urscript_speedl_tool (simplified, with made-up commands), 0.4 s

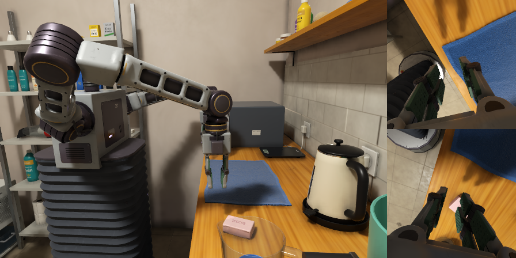R 62 299 666, 1 100 -1, 100 -1 -1, 28. L 71 303 1168, 0 100 0, 96 0 -29, 40. Camera 434, -1 21 98, 100 3 0

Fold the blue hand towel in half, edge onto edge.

right: speedl(in_tool([0.188, -0.034, 0.105, 0.00, 0.00, 0.14]), a=5)
right: rq_move(178)
left: speedl(in_tool([0.061, -0.004, 0.138, 0.00, 0.01, -0.45]), a=5)
left: rq_move(174)
